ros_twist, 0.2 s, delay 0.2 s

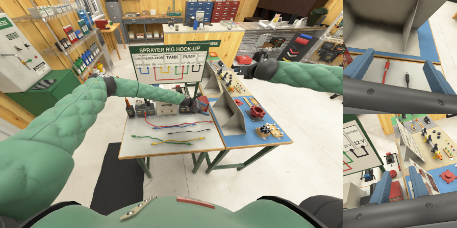R 793 -435 493, 90 1 -44, 0 -100 0, 34. L 753 -293 189, -3 -88 -48, -100 3 0, 91. Base. Head -1 48. Camera 144 -8 834, 66 -1 -75, -2 -100 0

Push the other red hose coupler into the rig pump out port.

right_twist: {linear: {x: -0.001, y: -0.002, z: 0.000}, angular: {x: 0.00, y: 0.00, z: 0.00}}
right_gripper: {position: 0.034}
left_twist: {linear: {x: 0.033, y: -0.091, z: -0.166}, angular: {x: 0.08, y: 0.02, z: -0.20}}
left_gripper: {position: 0.034}
cmd_vel: {linear: {x: 0.000, y: 0.000}, angular: {z: 0.00}}
head: {pan: 0.00, tilt: 0.00}
